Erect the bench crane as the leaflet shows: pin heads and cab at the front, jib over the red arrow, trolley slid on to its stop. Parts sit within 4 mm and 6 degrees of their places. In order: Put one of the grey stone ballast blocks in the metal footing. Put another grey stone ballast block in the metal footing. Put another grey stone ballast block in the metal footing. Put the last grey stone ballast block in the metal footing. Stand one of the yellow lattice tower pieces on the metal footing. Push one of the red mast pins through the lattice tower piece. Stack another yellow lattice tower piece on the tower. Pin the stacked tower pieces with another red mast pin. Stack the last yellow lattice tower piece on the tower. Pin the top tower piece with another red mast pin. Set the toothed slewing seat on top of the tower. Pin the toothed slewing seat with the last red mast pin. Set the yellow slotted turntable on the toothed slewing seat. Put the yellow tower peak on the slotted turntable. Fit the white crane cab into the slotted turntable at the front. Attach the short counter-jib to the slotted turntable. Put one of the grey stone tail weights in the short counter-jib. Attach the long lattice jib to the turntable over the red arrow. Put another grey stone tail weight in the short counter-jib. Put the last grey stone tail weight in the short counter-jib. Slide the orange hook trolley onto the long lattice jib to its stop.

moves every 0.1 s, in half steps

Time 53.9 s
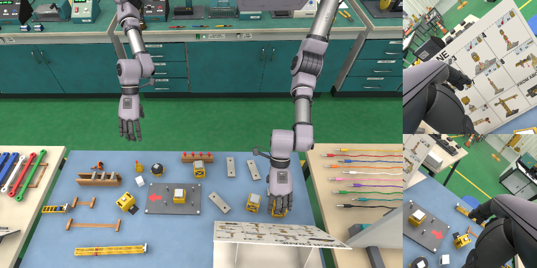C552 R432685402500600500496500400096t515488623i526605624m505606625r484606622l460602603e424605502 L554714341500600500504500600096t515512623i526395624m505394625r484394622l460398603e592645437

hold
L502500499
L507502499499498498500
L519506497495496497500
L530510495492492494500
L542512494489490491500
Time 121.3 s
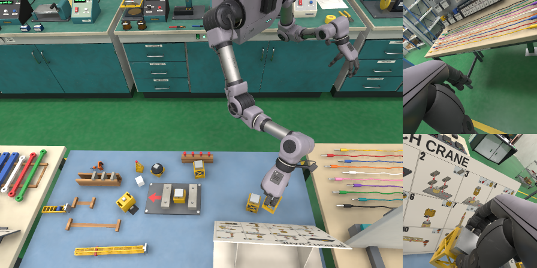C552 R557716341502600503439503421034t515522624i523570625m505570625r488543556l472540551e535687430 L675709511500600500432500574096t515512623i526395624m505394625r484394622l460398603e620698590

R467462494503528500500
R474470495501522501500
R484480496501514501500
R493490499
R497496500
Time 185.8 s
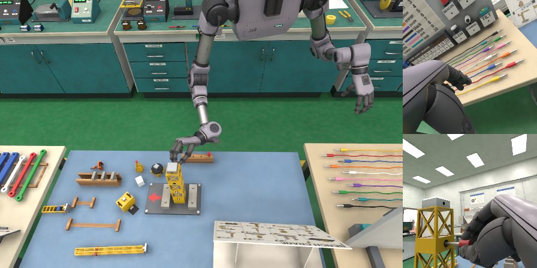C552 R466718381457539418429430504006t515535625i521557625m505556626r488543556l472540551e488706497 L665709450500600500477500597096t515512623i526395624m505394625r484394622l460398603e656698546

R501500490t502514495i500495498
R501500490
R499500489
R499498487
R499498487
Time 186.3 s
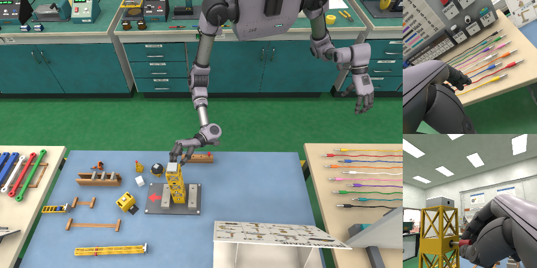C552 R466718379457539418429430504006t515536624i521558625m505556626r488543556l472540551e489706494 L665709450500600500477500597096t515512623i526395624m505394625r484394622l460398603e656698546

R499500487
R499500487
R501498488
R501498488
R499500487
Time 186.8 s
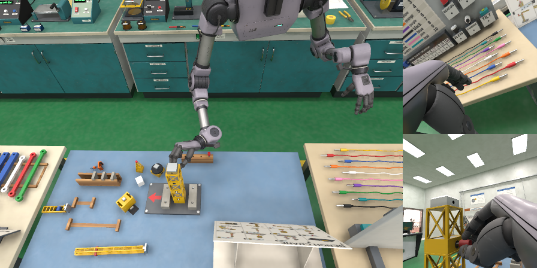C552 R466718375457539418429430504006t515536624i521558625m505556626r488543556l472540551e489705491 L665709450500600500477500597096t515512623i526395624m505394625r484394622l460398603e656698546

R499500487
R499498487
R501500488
R499500487
R499500487
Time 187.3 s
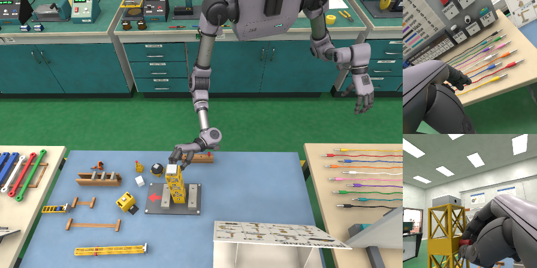C552 R466718373457539418429430504006t515536624i521558625m505556626r488543556l472540551e490705488 L665709450500600500477500597096t515512623i526395624m505394625r484394622l460398603e656698546

R500500502
hold
hold
hold
Rt500513496i500494498m500492496
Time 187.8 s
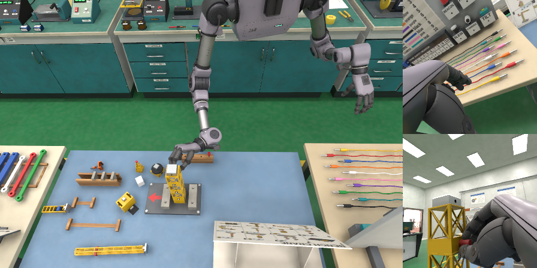C552 R466718373457539418429430504006t515536624i521558625m505556626r488543556l472540551e490705489 L665709450500600500477500597096t515512623i526395624m505394625r484394622l460398603e656698546

hold
Rt500507498i500496499m500495498
R500500498t500501500i500499500m500499500
Rt501500500i500501500m500501500
Rt501500500
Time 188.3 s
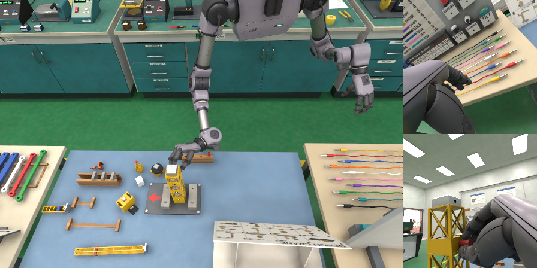C552 R466718373457539418429430504008t515534625i521558625m505557627r488543556l472540551e490705489 L665709450500600500477500597096t515512623i526395624m505394625r484394622l460398603e656698546

Rt500500499i500502500m500501500
Rt500499500i500502500m500501500
Rt500496499i501505500m500505499
Rt500492500i501511501m500511499r500498504l500499504
R503496505i501512501m500509499r500497506
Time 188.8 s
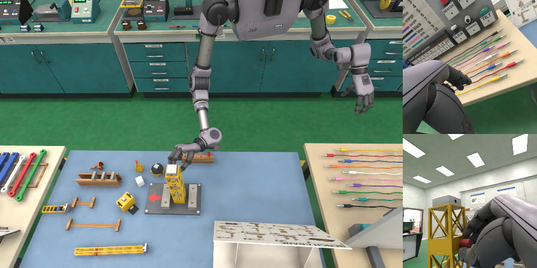C552 R466718373457539418429430504018t516530624i522563625m505563626r488542556l472539552e490705489 L665709450500600500477500597096t515512623i526395624m505394625r484394622l460398603e656698546

R509490521502498500500i501511501m500504500r500498508l500499505
R513486536506496501500i501507500m500501500l500499505
R511484544513490505500t500496500i501508499m500503500r500500504
R504484542519482507500t500494500i500503500m500505500l500499503
R489490534525478508500i500499500
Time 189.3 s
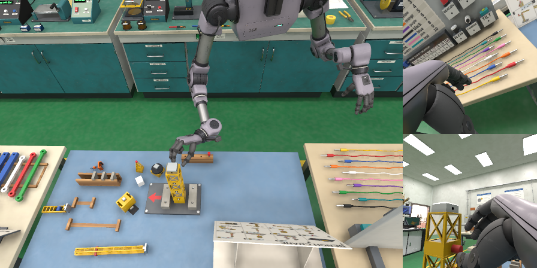C552 R469715381462545419431428493036t515523624i523578625m505571625r489540565l473538559e486705500 L665709450500600500477500597096t515512623i526395624m505394625r484394622l460398603e656698547

R479498526527476509500i500496500r500500501
R471504517529476509500m500501500
R466508510529476507500i500498500
R464512505529476507500
R465514501529476509500
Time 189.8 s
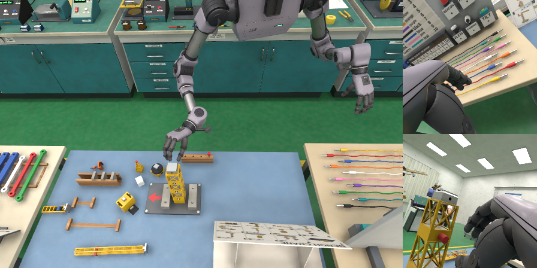C552 R462717386475562426441429460038t515520624i523573625m505573625r489540566l473537560e467697509 L665709450500600500477500597096t515512623i526395624m505394625r484394622l460398603e656698547

R467514502529476509500
R471516501529476507500
R473518499529476507500
R474518495529476507500
R476520496527474507500
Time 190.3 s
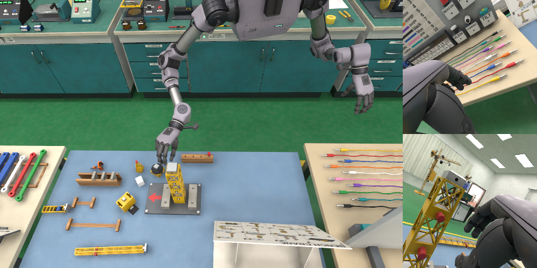C552 R455722386485578440458440432038t515520624i523573625m505573625r489540566l473537560e451685509 L665709450500600500477500597096t515512623i526395624m505394625r484394622l460398603e656698547

R479522495527474509500
R479524495529474509500
R481522493527474509500
R481520493525472508500
R479520495525470508500
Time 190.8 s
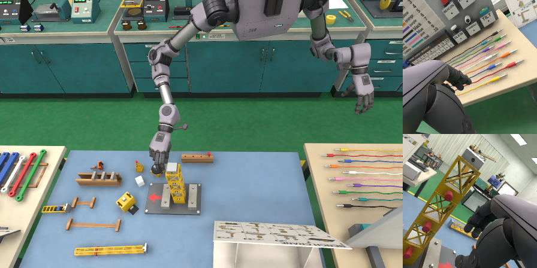C552 R450728385491590457481456412038t515520624i523573625m505573625r489540566l473537560e443676505 L665709450500600500477500597096t515512623i526395624m505394625r484394622l460398603e656698547

R480518497523470508500
R482518497521470507500
R482520499519468507500
R484520500519466507500
R484520504518466509500
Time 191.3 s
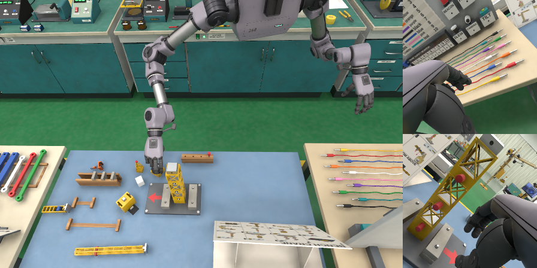C552 R445734385495596472509473404038t515520624i523573625m505573625r489540566l473537560e438670499 L665709450500600500477500597096t515512623i526395624m505394625r484394622l460398603e656698546

R486522505516466508500
R486524507516466508500
R485524509516466508500
R485518509516466508500
R485518511515464506500
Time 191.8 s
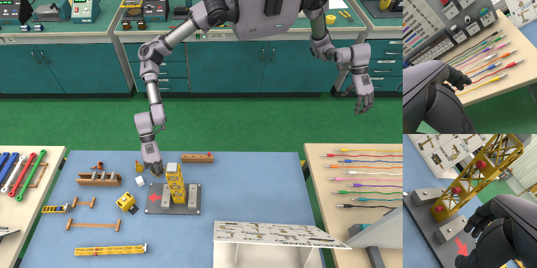C552 R441740387495599485539488409038t515520624i523573625m505573625r489540566l473537560e436665492 L665709450500600500477500597096t515512623i526395624m505394625r484394622l460398603e656699546

R485514511514462503500
R484512513514462502500
R482512512512462501500
R480514515511464499500
R477514517511462499500
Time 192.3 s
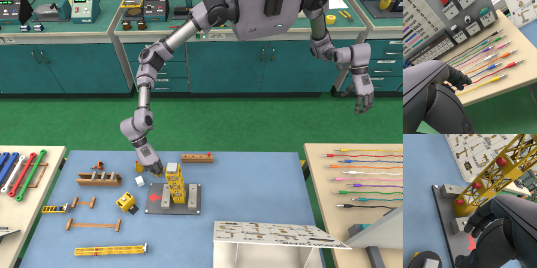C552 R437743391497600494567497426038t515520624i523573625m505573625r489540566l473537560e438666483 L665709450500600500477500597096t515512623i526395624m505394625r484394622l460398603e656699546

R477512519511464499500
R479510517509466498500
R484508514507474498500
R489508512504482499500
R492504506504488501500
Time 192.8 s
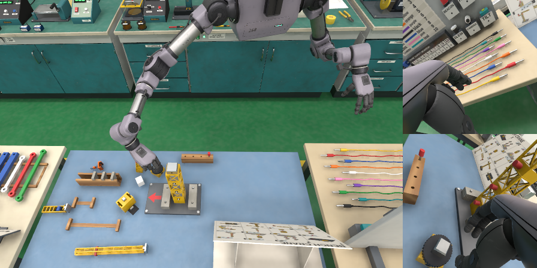C552 R433746395500600499584500446038t515520624i523573625m505573625r489540566l473537560e444669473 L665709450500600500477500597096t515512623i526395624m505394625r484394622l460398603e656699546

R497502503502494500500
hold
hold
hold
R505516512
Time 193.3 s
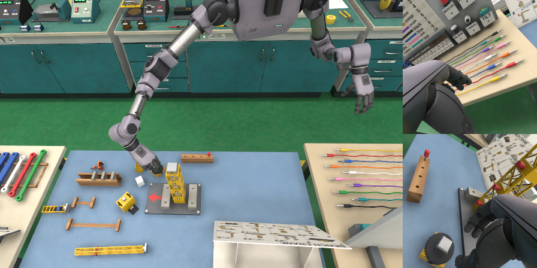C552 R432746396500600500585500448038t515520624i523573625m505573625r489540566l473537560e445669472 L665709450500600500477500597096t515512623i526395624m505394625r484394622l460398603e656698546

R513530522
R516544527
R511546521t500501500i500499500m500498500
R505544512t500505500i500496500m500494500
R503534505t500508500i499492500m500491500
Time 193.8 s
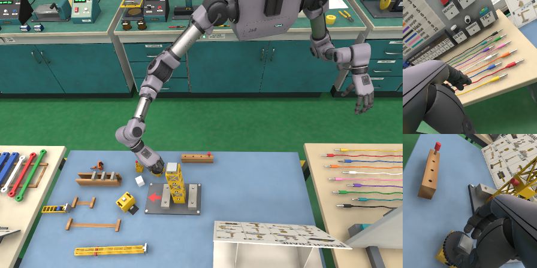C552 R435757401500600500585500448032t515523624i523571625m505569626r489540566l473537560e447673475 L665709450500600500477500597096t515512623i526395624m505394625r484394622l460398603e656698546

R502520500t500510500i499490500m500490500
Rt500510500i499490500m500494500
Rt499500500i500496500m500501499
Rt500504498i500499499m500497498
Rt501513496i500495498m500492497r500500498l500500498
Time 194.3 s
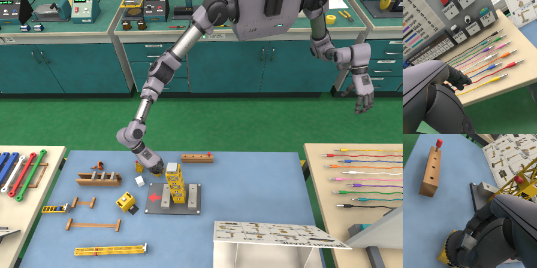C552 R435759401500600500585500448021t515528624i522564625m505564625r489540566l473537559e448675473 L665709450500600500477500597096t515512623i526395624m505394625r484394622l460398603e656698546

Rt502522493i499491497m500488496r500500497
Rt503522493i499490497r500500497l500500497
Rt503522493i499489497m500488496r500500497
R500496500r500500497l500500498
R499478498r500500497l500500498
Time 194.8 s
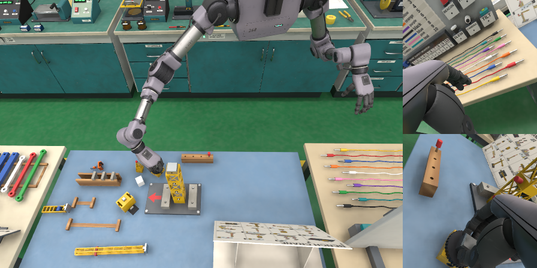C552 R435758401500600500585500448018t515529624i522563625m505563626r489540561l473537556e448675474 L665709450500600500477500597096t515512623i526395624m505394625r484394622l460398603e656698546

R497456495502502500500t502522492m500489495r500500497l500500498
R498430485504510501500
R503410472504518499500r500501497l500501498
R509400457504524501500
R512398445504530501500
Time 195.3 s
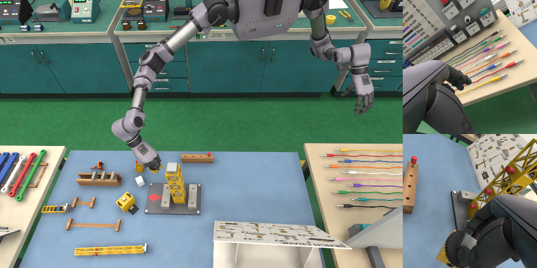C552 R436738394499600503577503437018t515530624i522563625m505563626r488541557l473538553e439665479 L665709450500600500477500597096t515512623i526395624m505394625r484394622l460398603e656698547

R513398441506532501500i499489496r500501499l500501498
R512396443504532501500
R514396446501532502500
R515396448501534502500r500502499l500501499
R517392449501534502500
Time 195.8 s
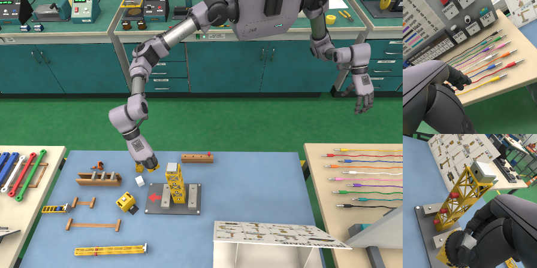C552 R440711380498600507555507417018t515529624i522563625m505563625r488543556l472540551e435655476 L665709450500600500477500597096t515512623i526395624m505394625r484394622l460398603e656698546

R518392453500534502500
R519392457499534504500
R525392459497536503500
R541396461496536501500
R556406465496536501500
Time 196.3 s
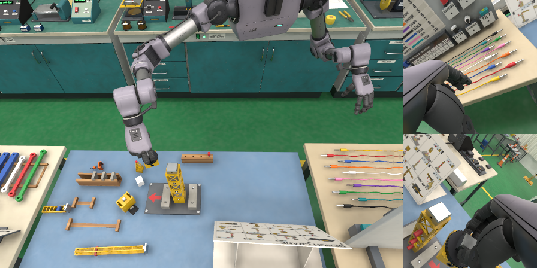C552 R447684369498600505527506404018t515529624i522563625m505563625r488543555l472540551e437653470 L665709450500600500477500597096t515512623i526395624m505394625r484394622l460398603e656699546

R576426468494536499500
R587450473492536498500
R580484479494534499500
R555516487496530499500
R530534495498520500500
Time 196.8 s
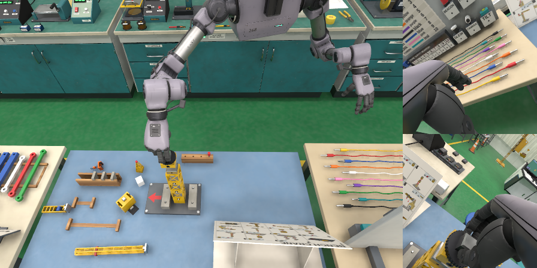C552 R464677363500600500498500400018t515529624i522563625m505563625r488543555l472540551e453669458 L665709450500600500477500597096t515512623i526395624m505394625r484394622l460398603e656699546

R511536499
R502524500
hold
hold
hold
R500500498
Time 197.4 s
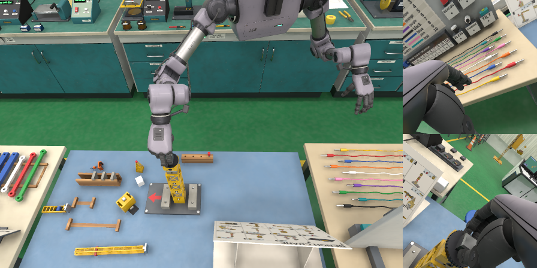C552 R465682364500600500496500400018t515529624i522563625m505563625r488543555l472540551e455672459 L665709450500600500477500597096t515512623i526395624m505394625r484394622l460398603e656698546

R500502498498498501500
R500506500497496503500
R500506500497496503500
R502506500497498503500
R502508500
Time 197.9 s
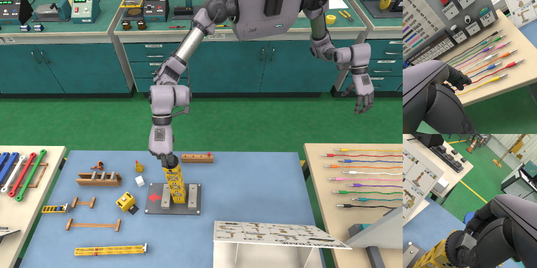C552 R465683363498600498498498400018t515529624i522563625m505563625r488543555l472540551e455673460 L665709450500600500477500597096t515512623i526395624m505394625r484394622l460398603e656698547

R500510500
R500510500
R500510500
R500510500
R500510500
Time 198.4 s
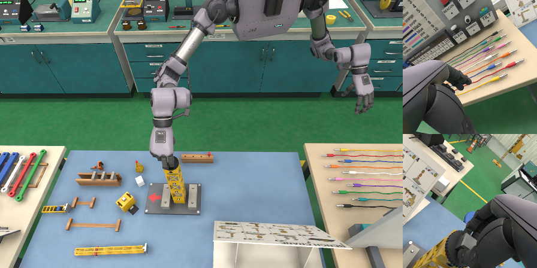C552 R465686363498600498498498400018t515529624i522563625m505563625r488543555l472540551e455674461 L665709450500600500477500597096t515512623i526395624m505394625r484394622l460398603e656698546

R500508500
R500508500
R500508498
R500508498
R500510500
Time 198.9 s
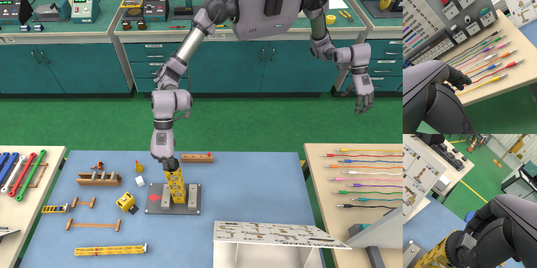C552 R465689363498600498498498400018t515529624i522563625m505563625r488543555l472540551e456675462 L665709450500600500477500597096t515512623i526395624m505394625r484394622l460398603e656698546

R498510500
R498510500
R500506500
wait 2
Rt501516495i499492497m500492497
Rt500506499i500497499m500497499
Rt500499500i500501500m500501500
hold
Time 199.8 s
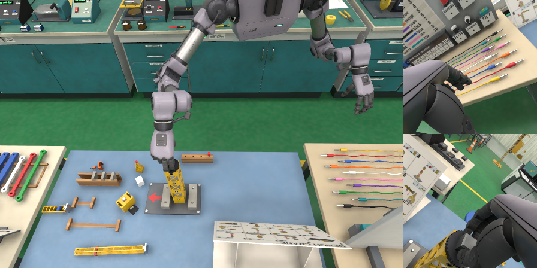C552 R465690363498600498498498400020t515528624i522564625m505563626r488543555l472540551e456676463 L665709450500600500477500597096t515512623i526395624m505394625r484394622l460398603e656698547

Ri500501500m500501500
R500498500t500499500i500501500m500501500
R502482500t500497500i500503500m500503500
R505462503t500498500i500502500
R520446511497498503500r500499502l500499502
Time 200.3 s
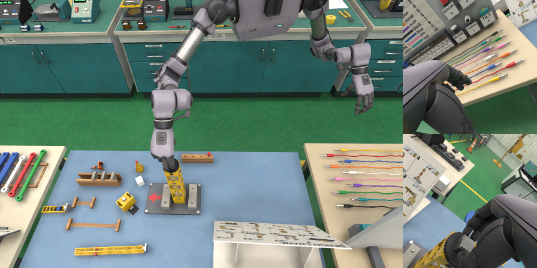C552 R466687364498600498498498400026t515525624i522567625m505567626r488543555l472540551e456675462 L665709450500600500477500597096t515512623i526395624m505394625r484394622l460398603e656698547

R542448523496498507500t500501500r500499505l500499504
R566482542498498510500r500499505l501498505
R578524557499498512500r500499505l500498505
R572560566501500513500r500499505l500499505
R557578566501502511500r500499504
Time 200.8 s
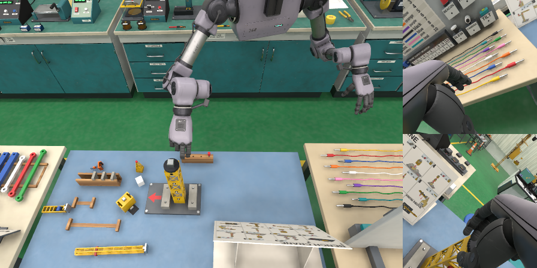C552 R480686374489599495500495400026t515526624i522567625m505567626r488541563l473537557e465685465 L665709450500600500477500597096t515512623i526395624m505394625r484394622l460398603e656699546

R543590567503502511500r500499503
R533590566503500511500r500499502
R528594567503502511500
R526594567503502511500
R526594569503502511500
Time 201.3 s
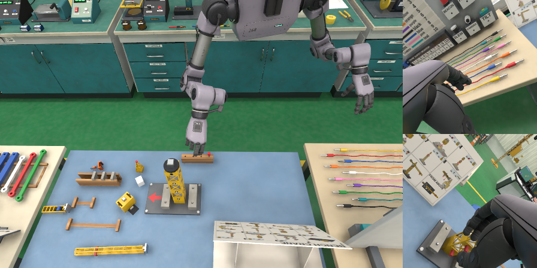C552 R489709391479598497499497400026t515526624i522567625m505567626r489540566l473538559e481702485 L665709450500600500477500597096t515512623i526395624m505394625r484394622l460398603e656699546

R526594569503502511500
R526592567503502511500
R526590567503502511500
R523582562501502511500
R521572555502502509500
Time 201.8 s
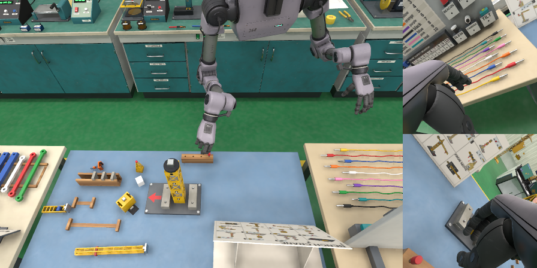C552 R495732409470595500497499400026t515526624i522567625m505567626r489540566l473538559e501708510 L665709450500600500477500597096t515512623i526395624m505394625r484394622l460398603e656699546

R516554541502502507500
R511536528
R505518514500500502500
hold
hold
